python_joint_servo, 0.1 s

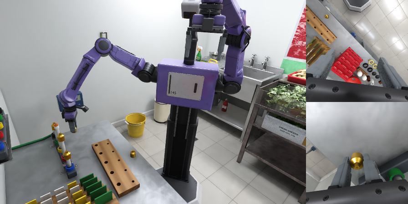R joints 157 52 -32 94 -25 -48 51, 369 -599 66, 0 0 -100, 89 46 0, 29. L joints 159 -5 30 45 57 -151 90, 460 73 581, 0 0 -100, 0 100 0, 94. Torso joints 812. Base. Camera 1106 76 704, -87 -23 -44, -28 96 4
right.servo_j([2.736, 0.901, -0.554, 1.641, -0.445, -0.832, 0.881])
right.gripper.move(0.029)
left.servo_j([2.776, -0.095, 0.518, 0.785, 0.989, -2.642, 1.571])
left.gripper.move(0.094)
torso.move(0.812)
base.move(0.000, 0.000, 0.000)

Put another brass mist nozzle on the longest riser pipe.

right.servo_j([2.786, 0.782, -0.511, 1.680, -0.359, -0.939, 0.761])
right.gripper.move(0.025)
left.servo_j([2.773, -0.095, 0.518, 0.781, 0.988, -2.642, 1.570])
